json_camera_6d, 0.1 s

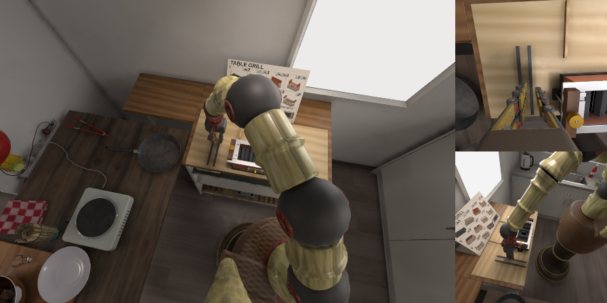R -52 -60 1062, 1 41 91, 98 18 -9, 20. Base. Camera 1045, 0 -41 -91
{"arm": {"position": [-0.052, -0.060, 1.062], "rotation": [0.195, -0.895, 0.402, 0.981, 0.176, -0.086], "gripper": 0.020}, "base": [0.000, 0.000, 0.000]}

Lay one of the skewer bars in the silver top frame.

{"arm": {"position": [-0.052, -0.049, 1.088], "rotation": [0.190, -0.898, 0.398, 0.982, 0.172, -0.080], "gripper": 0.020}, "base": [0.000, 0.000, 0.000]}
